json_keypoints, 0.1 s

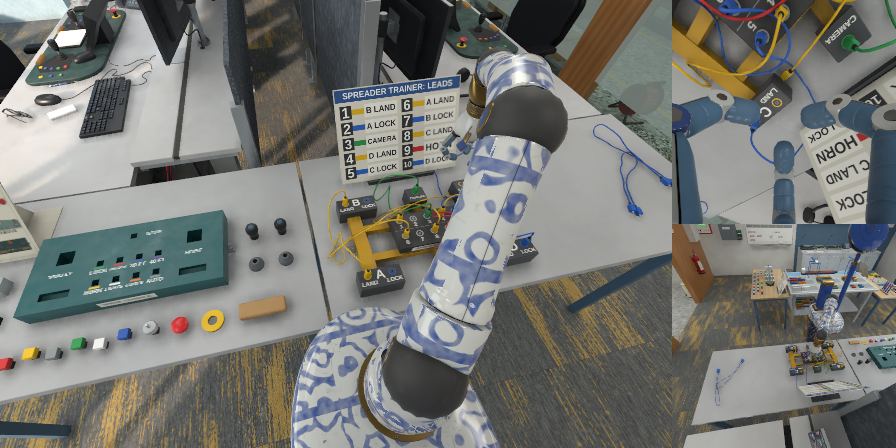R 539 -342 1013, 0 -8 -100, 97 24 -2, 35, tips 0 -29 133, 20 12 132, -20 12 132. Base. Camera 11 134 1584, 56 -13 -81, -23 -97 0
{"arm": {"points": [539.1, -332.7, 1132.6, 512.4, -348.9, 1013.5, 565.5, -335.9, 1012.4], "thumb": [0.0, -29.2, 133.4], "index": [20.2, 11.5, 132.2], "middle": [-20.3, 11.7, 131.8]}, "base": [0.0, 0.0, 0.000]}

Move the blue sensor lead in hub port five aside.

{"arm": {"points": [548.1, -320.6, 1129.1, 521.9, -325.7, 1009.2, 574.2, -318.9, 1009.1], "thumb": [0.0, -24.3, 132.3], "index": [20.8, 11.9, 132.6], "middle": [-21.1, 12.2, 132.1]}, "base": [0.0, -0.1, 0.000]}
